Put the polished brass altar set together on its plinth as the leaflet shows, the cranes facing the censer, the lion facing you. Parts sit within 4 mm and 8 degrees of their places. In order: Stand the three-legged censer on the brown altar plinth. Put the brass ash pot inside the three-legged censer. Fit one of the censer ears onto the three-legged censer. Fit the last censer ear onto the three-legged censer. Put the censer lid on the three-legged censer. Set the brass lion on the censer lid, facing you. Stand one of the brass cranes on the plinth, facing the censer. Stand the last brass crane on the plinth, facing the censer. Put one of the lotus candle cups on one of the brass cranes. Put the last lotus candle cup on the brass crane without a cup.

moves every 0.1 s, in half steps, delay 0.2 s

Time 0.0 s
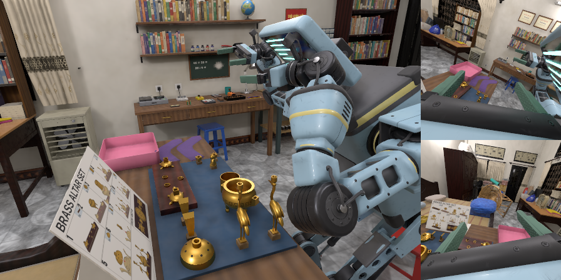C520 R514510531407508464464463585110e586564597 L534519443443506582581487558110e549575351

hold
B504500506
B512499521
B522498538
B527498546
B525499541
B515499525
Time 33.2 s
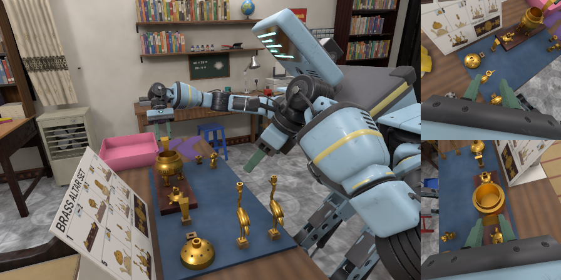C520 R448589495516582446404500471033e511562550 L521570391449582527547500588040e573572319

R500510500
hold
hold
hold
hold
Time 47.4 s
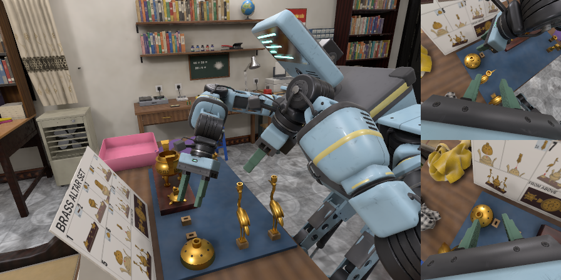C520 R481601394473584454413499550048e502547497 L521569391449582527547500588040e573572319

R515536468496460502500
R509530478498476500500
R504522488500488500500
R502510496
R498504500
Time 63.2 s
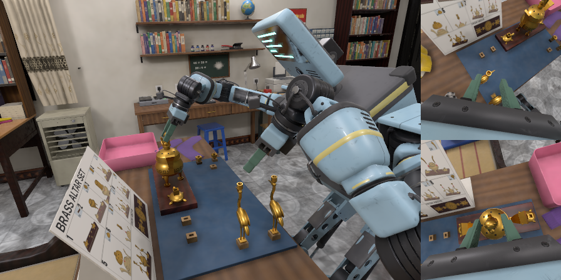C520 R452581476450586487471498596049e513549552 L521570391449582527547500588040e573572319

R504484500498500500500 L486508500
R510470500498498500500 L478518499
R520456501498494500500 L472526499
R538448495500484502490 L476528499
R558446486500470502500 L484522501
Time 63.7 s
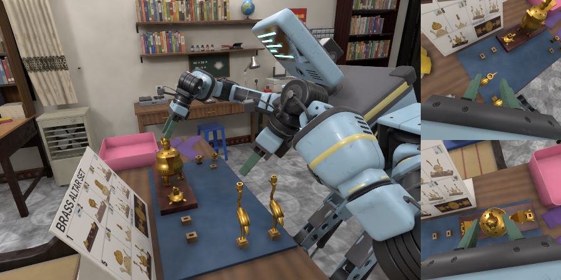C520 R454576476450585485470499595050e514548552 L518572390449582527547500588040e572573320

R579454479500458500500e521486525 L492514502
R593460473498448500500e523488527
R599468471498444502500
R603472469498444502500
R605476469498444500500
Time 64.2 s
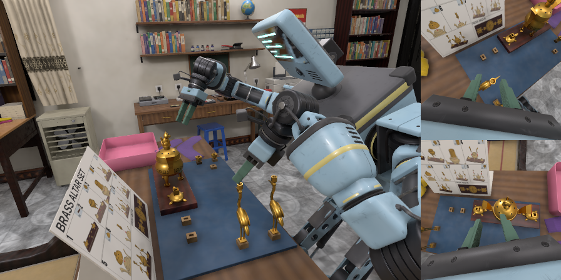C520 R473563471458585468438499579040e518544557 L515576391449582527547500588040e572576320

R607476469498444500500
R607476469498444500500
R607478471498444500500e504490500
R605480471498446498500
R603480473498448498500
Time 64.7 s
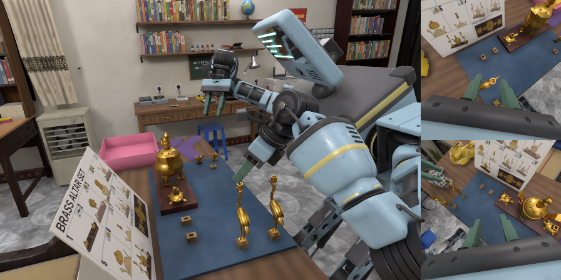C520 R502556463479583449407499538040e521544561 L515576391449582527547500588040e572576320

R585484479498456498500
R558490486498468498500
R532496491498482498500
R512498496
hold
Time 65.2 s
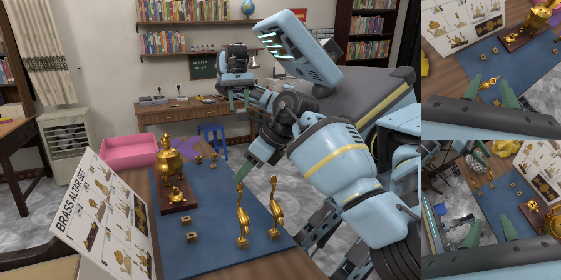C520 R524552458500583444400500500040e520542558 L515576391449582527547500588040e572576320

hold
hold
L502504502
L502510506
L500518508
L500524510502502500500
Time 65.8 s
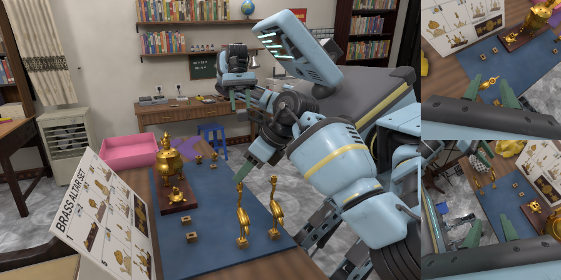C520 R524552457501582443400501499040e520542558 L515577391449582527547500588040e572576320

L498528508
L496528506
L496522506
L496516504500500500460
hold
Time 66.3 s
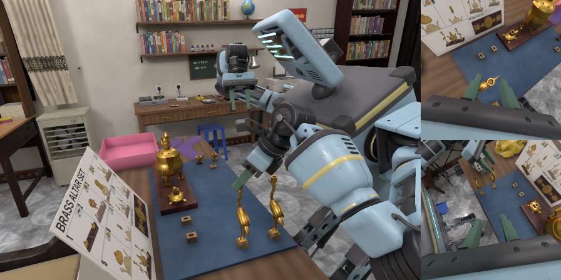C520 R524552457501582443400501499040e519542558 L514583393449582528548500588040e573580321

hold
L500500500
hold
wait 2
L500492500
L500482500
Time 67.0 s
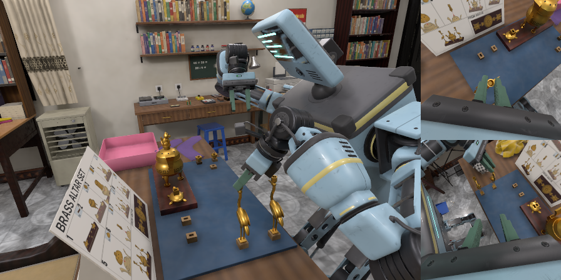C520 R524552457501582443400501499040e520542558 L514585393449582528548500588015e573582321

L496464504
R502500500 L490452510
L475446527
R500500500 L457448545
L440456560
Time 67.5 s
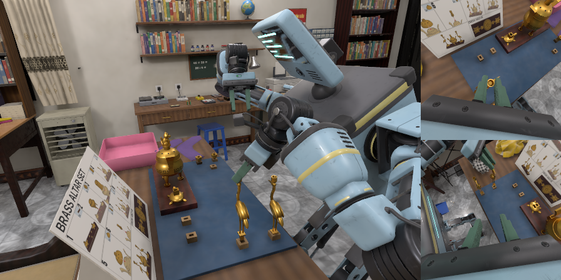C520 R524552457501582443400501499040e520542558 L513578394450582528548499588015e569578323

L428462570
L424468576
L421472580
L421476579
L419478579
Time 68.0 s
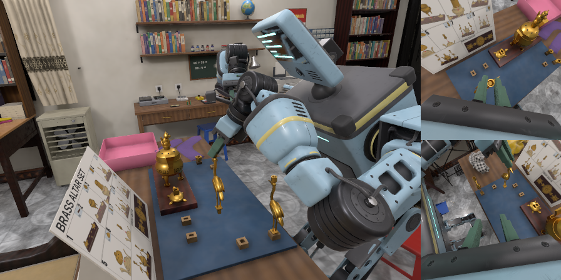C520 R524552457501582443400501499040e519542558 L496567411450582528548499588015e552568339

L419482579
L421484579
L424492576
L428500570
L444512554
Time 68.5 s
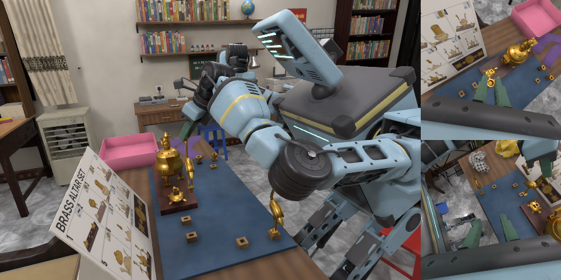C520 R524552457501582443400501499040e519542558 L475562432450582528548499588015e540558364

L463518537
L481520517
L494516504
hold
L500500500
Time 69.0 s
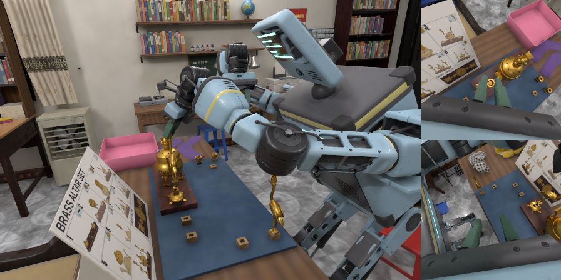C520 R524552457501582443400501499040e519542558 L462565445450582528548500588015e537556380

hold
L500498500
hold
L502502500502500500500
L502504500
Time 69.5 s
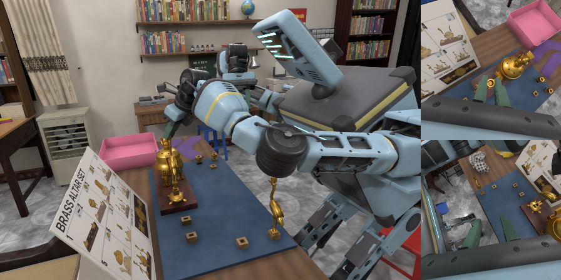C520 R524552457501582443400501499040e519542558 L462566445449582528548499588015e537556380

L502506500
L502508500500500502500
L500512500
L500514500
L500514500
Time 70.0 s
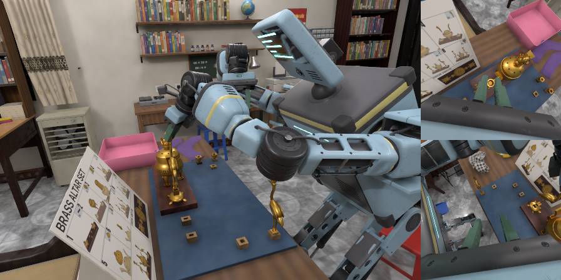C520 R524552457501582443400501499040e519542558 L462568446449581529548499588015e537558379

L500514500
L502512500
L502510500
hold
hold
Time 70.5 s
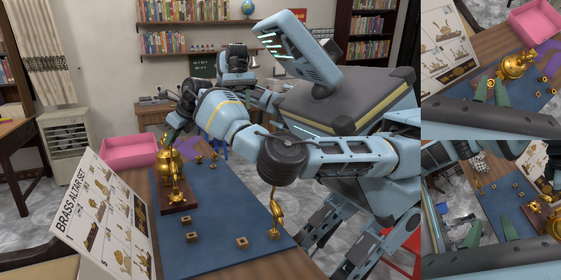C520 R524552457501582443400501499040e519542558 L462572446449581529548499588015e537561378

L500502500500498500525
hold
hold
hold
L500498500
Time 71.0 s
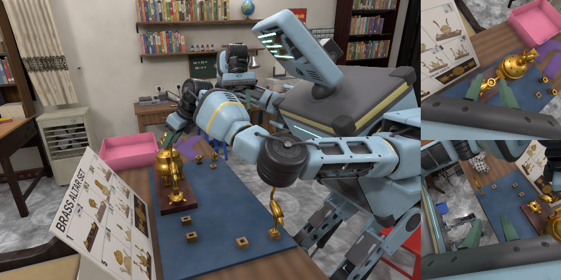C520 R524552457501582443400501499040e519542558 L462572445448581529547499588040e537561378

L502490498500502500500
R500502500 L506478496
L514464486
L523456477
L534460453
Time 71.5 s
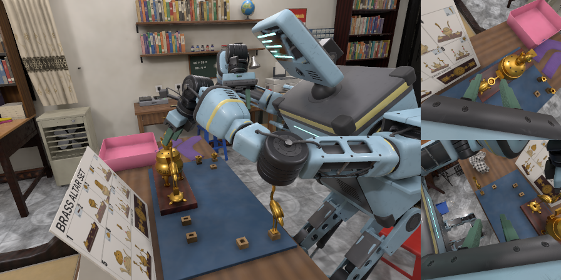C520 R524552457501582443400501499040e519542558 L463569445449581529548499588040e537560378

L542472431
L551486414e523508411
R500500496500498500500 L557496404
R505502484500492500500 L559502400
R509508466500482500500e481494471 L559506400
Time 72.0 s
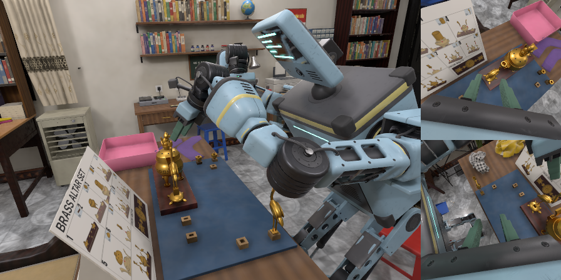C520 R524552457501582443400501499040e519542558 L474561428448580529548499588040e540559363

R514518436500468500500e464496445 L559510400
R519524413500456500500e449502414 L559512398
R521528399500448500500e444508388 L559512398
R523530393500444500500e448514378 L559512400
R525532393500444500500e458516371 L559512402
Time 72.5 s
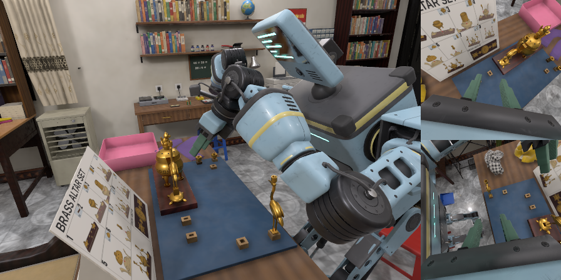C520 R528556442517582446404501471040e512542545 L490563401448580529548499588040e553566338

R525536395500444500500e470520369 L559512402
R523538397498444500500 L555512406498500498500
R521542401498446500500 L551510416
R519546417500452500500 L538508437
R518548437500462500500 L523506461
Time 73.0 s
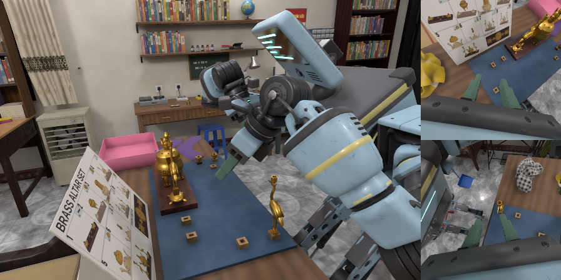C520 R535566413543582462433501426040e502547510 L506566375448581528548500588040e573572319

R511540462498478500500 L511502482
R507528484498490500500
R502514496 L500500500
hold
hold
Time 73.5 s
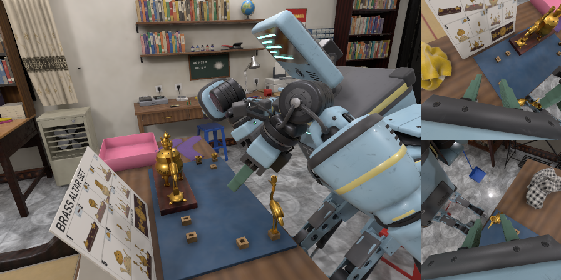C520 R538576401552582474453501412040e503554489 L510567367449581528548500588040e583573314

hold
R500506498
R502514496
R506524494500500502500
R508530492
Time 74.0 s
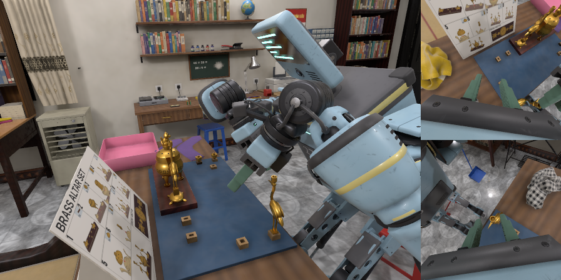C520 R538577401551582474453501412040e503555489 L510567367449581528548500588040e583573314

R508534494
R508532494
R506524496500502500500
R504514498500502500460
R500506500500500500500
